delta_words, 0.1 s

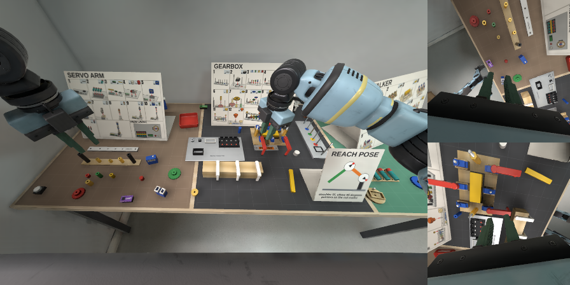R 195 375 370, 2 100 1, 36 0 -93, 24. L -328 279 238, 1 100 0, 60 -1 80, 24. Base. Head 0 49. Camera 1305, 0 76 66, 100 0 0

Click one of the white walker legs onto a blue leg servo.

R left 9 near 19 ccw 19 L right 0 B500500500
